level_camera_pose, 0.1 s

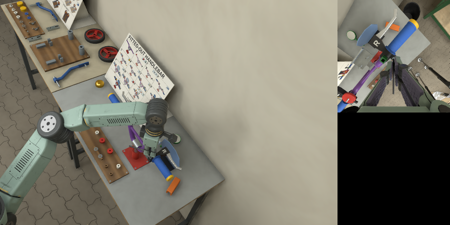R 67 1000 597, 0 100 0, -24 0 -97, 4. Base. Camera 1263, 11 78 62, 99 -14 0
R517750399500600500476500403004 B500500500

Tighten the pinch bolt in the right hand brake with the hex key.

R517750399500600500524500403000
